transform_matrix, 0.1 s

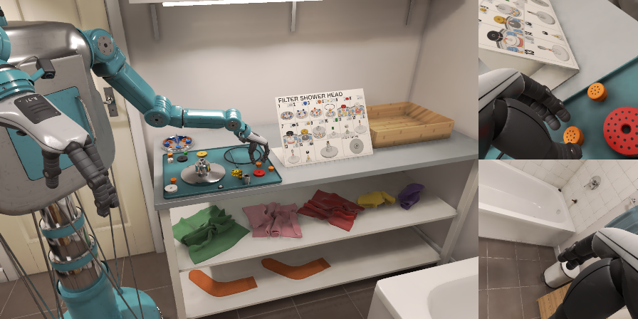R 524 -216 1229, 0 0 -100, 100 0 0, 96, tips 15 -12 123, 21 106 124, 4 106 125. L 396 635 837, 0 0 -100, -58 -82 0, 28, tips 16 -26 125, 24 -68 126, 6 -68 125. Base. Camera 898 -427 1465, -43 77 -47, 88 48 -3
right matrix: 0.000 1.000 -0.001 0.524 1.000 0.000 0.001 -0.216 0.001 -0.001 -1.000 1.229; gripper: 0.096; thumb: 0.015 -0.012 0.123; index: 0.021 0.106 0.124; middle: 0.004 0.106 0.125
left matrix: 0.816 -0.579 0.000 0.396 -0.579 -0.816 -0.002 0.635 0.001 0.002 -1.000 0.837; gripper: 0.028; thumb: 0.016 -0.026 0.125; index: 0.024 -0.068 0.126; middle: 0.006 -0.068 0.125
base: 0.000 0.000 0.000

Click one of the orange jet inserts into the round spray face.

left matrix: 0.816 -0.578 0.001 0.396 -0.578 -0.816 -0.002 0.635 0.002 0.001 -1.000 0.827; thumb: 0.016 -0.025 0.125
